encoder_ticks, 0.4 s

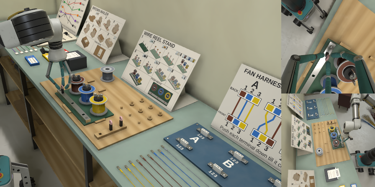R joints 124 37 -115 134 97 -69 78, 463 -73 71, 6 1 -100, 97 23 6, 23, tips 0 -18 199, 15 9 199, -15 9 200. Torso joints 269. Base. Camera 295 -1312 747, 37 78 -50, 91 -40 5
3458,2471,739,3574,3157,1259,2940,23,0,-18,199,15,9,199,-15,9,200,269,0,0,2048

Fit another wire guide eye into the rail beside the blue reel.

3506,2538,752,3548,3226,1209,2839,24,0,-18,200,16,10,199,-15,9,200,270,0,0,2048
